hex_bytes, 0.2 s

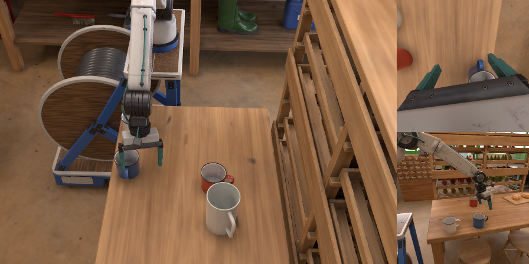R -153 1127 914, 1 96 -30, -97 -6 -24, 110. Camera 2012, 2 73 69, 100 -3 0

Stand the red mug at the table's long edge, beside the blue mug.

86567E7D580F765645000
